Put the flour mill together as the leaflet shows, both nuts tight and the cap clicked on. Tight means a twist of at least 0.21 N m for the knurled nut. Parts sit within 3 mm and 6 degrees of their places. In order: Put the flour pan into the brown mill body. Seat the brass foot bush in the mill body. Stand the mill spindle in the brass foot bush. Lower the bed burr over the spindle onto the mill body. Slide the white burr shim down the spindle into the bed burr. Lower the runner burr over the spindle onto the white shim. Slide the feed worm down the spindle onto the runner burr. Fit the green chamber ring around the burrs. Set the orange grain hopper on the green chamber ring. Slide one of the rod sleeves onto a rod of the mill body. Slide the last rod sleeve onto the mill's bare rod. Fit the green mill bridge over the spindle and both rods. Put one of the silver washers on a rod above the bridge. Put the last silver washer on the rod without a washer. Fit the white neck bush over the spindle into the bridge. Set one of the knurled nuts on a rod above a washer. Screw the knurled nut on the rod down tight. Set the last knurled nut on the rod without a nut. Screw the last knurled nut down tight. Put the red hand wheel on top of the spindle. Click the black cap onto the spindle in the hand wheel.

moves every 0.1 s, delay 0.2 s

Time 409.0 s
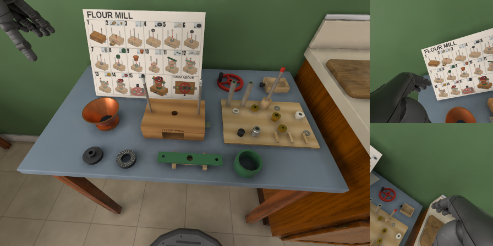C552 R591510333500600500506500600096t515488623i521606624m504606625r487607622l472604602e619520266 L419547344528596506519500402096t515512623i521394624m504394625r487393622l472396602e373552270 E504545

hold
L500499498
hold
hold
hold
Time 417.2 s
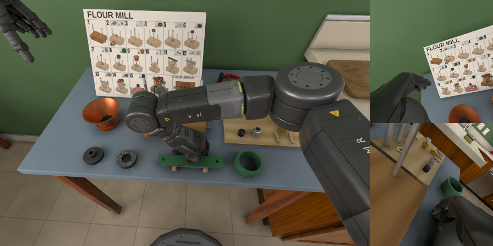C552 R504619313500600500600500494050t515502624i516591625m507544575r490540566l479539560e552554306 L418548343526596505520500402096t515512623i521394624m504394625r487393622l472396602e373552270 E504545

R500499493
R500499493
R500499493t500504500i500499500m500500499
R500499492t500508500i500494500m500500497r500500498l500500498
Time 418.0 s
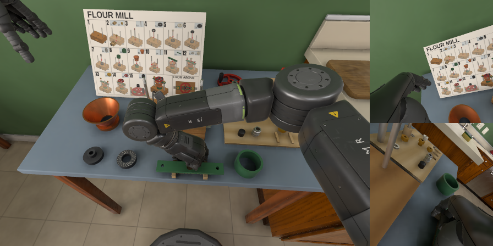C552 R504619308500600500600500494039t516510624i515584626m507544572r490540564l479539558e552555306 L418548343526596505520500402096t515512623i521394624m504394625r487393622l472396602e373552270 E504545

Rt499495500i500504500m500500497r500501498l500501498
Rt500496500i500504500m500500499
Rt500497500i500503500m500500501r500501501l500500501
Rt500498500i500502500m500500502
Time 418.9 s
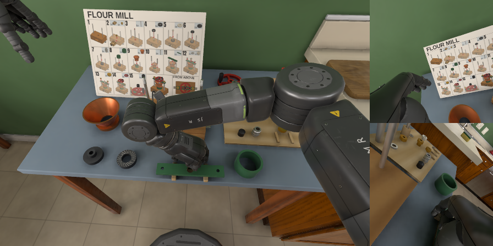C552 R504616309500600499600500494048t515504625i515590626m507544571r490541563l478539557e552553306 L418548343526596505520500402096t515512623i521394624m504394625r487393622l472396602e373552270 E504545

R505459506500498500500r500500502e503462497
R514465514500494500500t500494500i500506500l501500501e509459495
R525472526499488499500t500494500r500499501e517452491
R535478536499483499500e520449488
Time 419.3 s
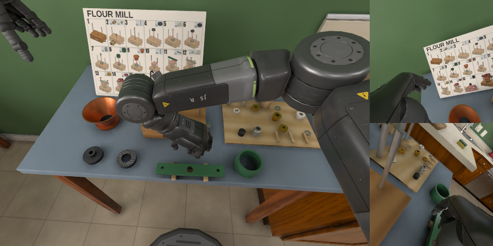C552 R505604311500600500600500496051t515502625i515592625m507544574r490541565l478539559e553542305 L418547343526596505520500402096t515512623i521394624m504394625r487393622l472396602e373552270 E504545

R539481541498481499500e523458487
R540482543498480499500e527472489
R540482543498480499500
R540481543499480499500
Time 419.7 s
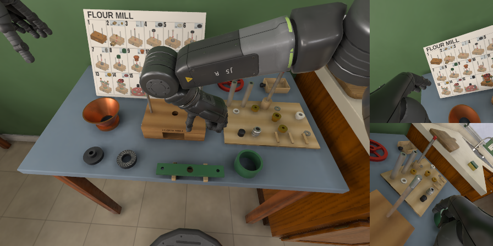C552 R517596324501600498599499517059t515496625i515597625m507544574r491540566l479539559e560524301 L418548343526596505520500402096t515512623i521394624m504394625r487393622l472396602e373552270 E504545

R541482543499480498500
R541482542499480498500
R540483541499480498500
R541482542499480499500
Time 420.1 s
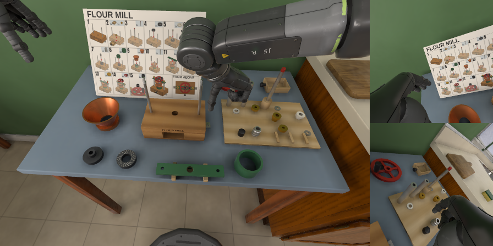C552 R532589341504600496591498541059t515496625i515597625m507544574r491540566l479539559e573520298 L418547343526596505520500402096t515512623i521394624m504394625r487393622l472396602e373552270 E504545

R540482542499480499500
R540482543499480499500
R540483543499480499500
R540484542499480499500
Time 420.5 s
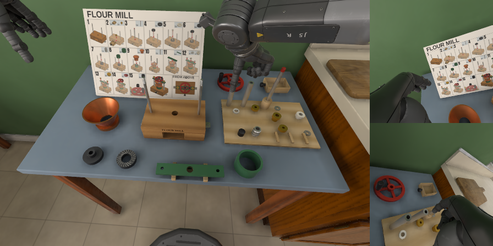C552 R548582359507600494575499566059t515496625i515597625m507544574r491540566l479539559e585519293 L418547343526596505520500402096t515512623i521394624m504394625r487393622l472396602e373552270 E504545

R540485542499480499500
R539490538499480499500
R539497536499480498500
R538508531500480498500
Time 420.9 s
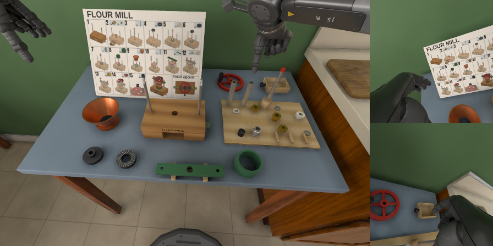C552 R561577373509599494559499581059t515496625i515597625m507544574r491540566l479539559e590521292 L418547343526596505520500402096t515512623i521394624m504394625r487393622l472396602e373552270 E504545

R537518526500480498500
R536528521500480499500
R536537517500480499500
R534543514500481499500
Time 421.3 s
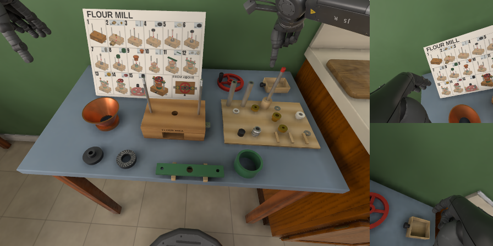C552 R577582386514599496533500595059t515496625i515597625m507544574r491540566l479539559e596529292 L418547343526596505520500402096t515512623i521394624m504394625r487393622l472396602e373552269 E504545

R534546512500481498500
R528544510500484499500
R521540507501488499500
R511531503501493500500
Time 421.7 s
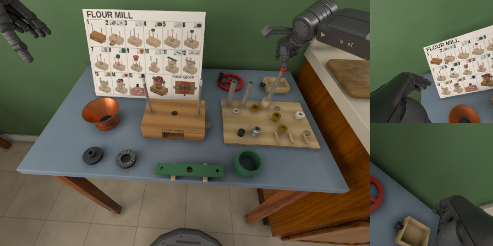C552 R590599391517599498509500600059t515496625i515597625m507544574r491540566l479539559e600540292 L418547343526596505520500402096t515512623i521394624m504394625r487393622l472396602e372552269 E504545

R504523501
R501513499
R500506499
hold
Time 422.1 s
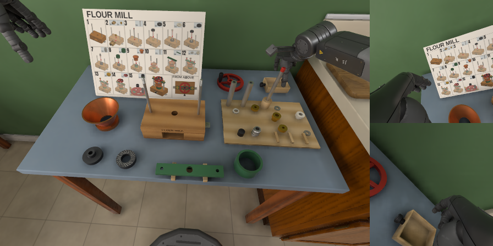C552 R592608392517599500503500600059t515496625i515597625m507544574r491540566l479539559e601546292 L418547343526596505520500402096t515512623i521394624m504394625r487393622l472396602e372552269 E504545

hold
R500499499
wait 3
R499499499
hold
hold
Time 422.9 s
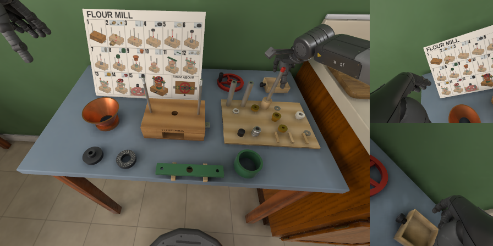C552 R592609392517599500503499600059t515496625i515597625m507544574r491540566l479539559e601546292 L418547343526596505520500402096t515512623i521394624m504394625r487393622l472396602e372552269 E504545

hold
R501503499t500502500i500497500
R501508499t500504501i500495501
R501513499t500512501i500487501m500500498r499501498l500500498
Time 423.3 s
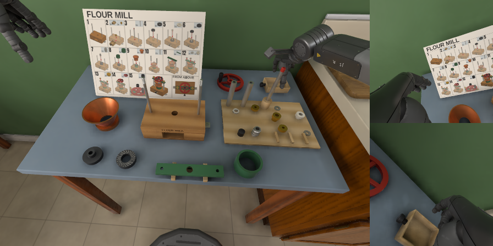C552 R592609392517599500503499600059t515496625i515597625m507544574r491540566l479539559e601546292 L418547343526596505520500402096t515512623i521394624m504394625r487393622l472396602e372552269 E504545

R501515500t500501500i500498500m499500500r499500500l500499500
R501514499t500506500i500493500m500500499r500500499l500500499
R500511499t500495499i500507499m500500501r500500501l500500501
Rm500500501
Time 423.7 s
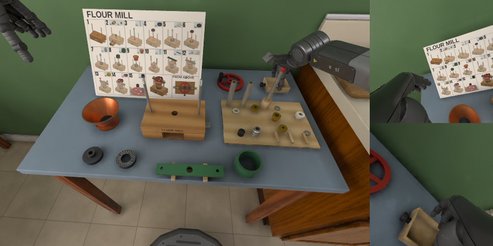C552 R592614392517599500503500600048t515503625i515589626m506544573r490540565l479539559e600548293 L418547343526596505520500402096t515512623i521394624m504394625r487393622l472396602e372552269 E504545

hold
R501499499
Rt500502500i500497500
Rt500504500i500494500
Rt500504500
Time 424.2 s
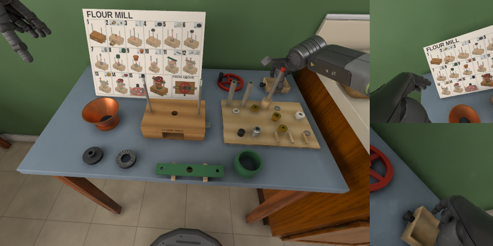C552 R592616392517599500503499600054t515500625i515593625m506544574r490540566l479539559e600550293 L418547343526596505520500402096t515512623i521394624m504394625r487393622l472396602e372552269 E504545

Rt500504500i500494500
Rt500504500i500494500
Rt500504500i500494500
Rt500504500i500495500
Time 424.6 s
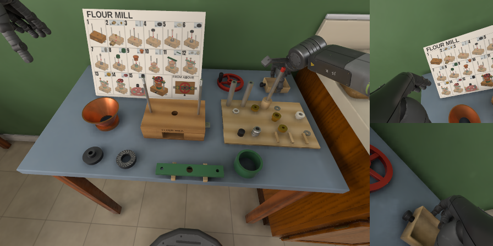C552 R592617392517599500503499600046t515504625i515586625m506544574r490540566l479539559e600550293 L418547343526596505520500402096t515512623i521394624m504394625r487393622l472396602e372552269 E504545

Rt500506500i500493500
Rt501520499i502481498m500500497r500500498l500500498
Rt502533496i503469494r500500497l501500497
Rt502536494i503466492m500500497r500500497
Rt502536493i503465491m500500497r500500497l501501497
Rm500500497r500500497
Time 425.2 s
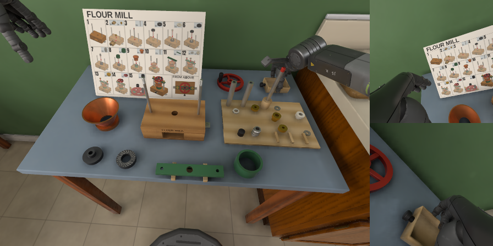C552 R592617392517599500503499600040t515508625i515582625m506544571r490540563l479539557e600550293 L418547343526596505520500402096t515512623i521394624m504394625r487393622l472396602e372552269 E504545

Rm500500497r500500497l500500498
Rm500500497r500500497l500500498
hold
R500495499m500500497r500501498l500501498
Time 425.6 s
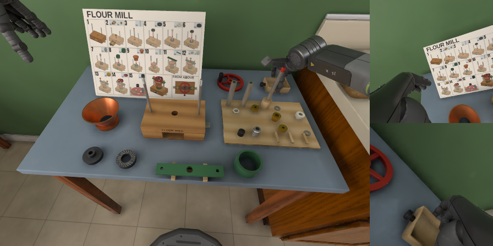C552 R592617392517599500503499600040t516508625i513582625m506544568r490540560l479540554e600550293 L418547343526596505520500402096t515512623i521394624m504394625r487393622l472396602e372552269 E504545

R500487499
R500479497500502500500
R500474493500506500500t500535493m500501498r500501498l500501499
R499471489500511500500
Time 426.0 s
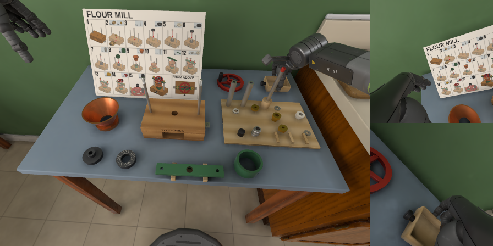C552 R592613392517599500504499600040t516508625i513582625m506544564r490541558l478541552e600548293 L418547343526596505520500402096t515512623i521394624m504394625r487393622l472396602e372552269 E504545

R498469484500517500500
R498468481500520500500r499502499
R498468480500522500500
R498469480499522500500
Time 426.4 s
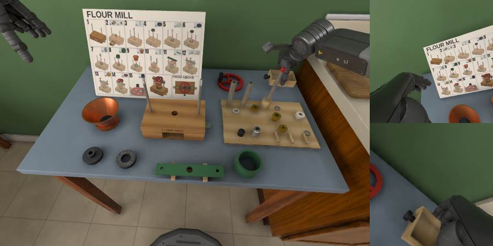C552 R592602387517599497522499597041t514508624i513582625m506545563r490542556l478542551e602540290 L418547343526596505520500402096t515512623i521394624m504394625r487393622l472396602e372552269 E504545

R498469480499522500500
R497469480499522500500
R497468480500522500500e493478499
R497468479499522500500
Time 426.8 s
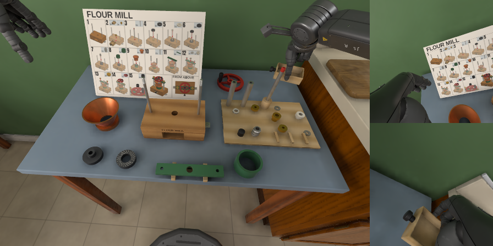C552 R591592381515599493546499589041t514508624i513582625m506545563r490543556l478542551e602534289 L418547343526596505520500402096t515512623i521394624m504394625r487393622l472396602e372552269 E504545

R498468479499522500500
R498468479499523500500
R498468480500523500500
R497468480500522500500
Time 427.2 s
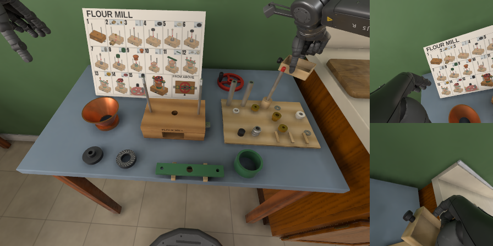C552 R590581373513599489569499572041t514508624i513582625m506545563r490543556l478542551e600526288 L418547343526596505520500402096t515512623i521394624m504394625r487393622l472396602e373552269 E504545

R498469480499522500500
R498470480499521500500
R498472479499522501500
R498477479500522501500
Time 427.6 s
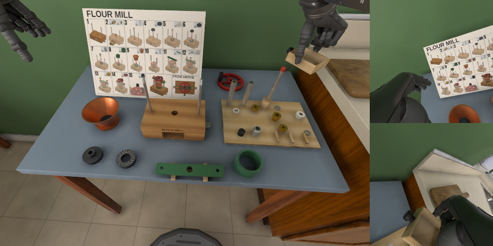C552 R589569366509599486587499549041t514508624i513582625m506545563r490543556l478542551e597521288 L418547343526596505520500402096t515512623i521394624m504394625r487393622l472396602e373552270 E504545

R497483478499522500500t500535493i506464491
R497491477499522500500e491488498
R497498476499522500500e493489498
R497506475500522500500e496491498
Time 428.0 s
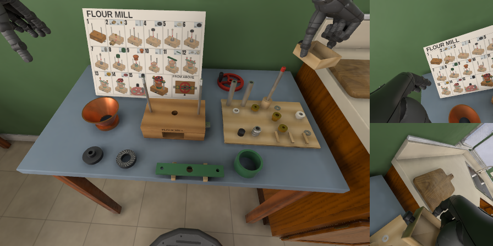C552 R587561358504599484597500523041t513508624i514582625m506545563r490543556l478542551e594517288 L418547343526596505520500402096t515512623i521394624m504394625r487393622l472396602e373552270 E504545

R497513475500522500500t504535494e499496498
R497519475500522500500e502500498
R497522474499522500500
R496524474499522501500t506536493i504465491
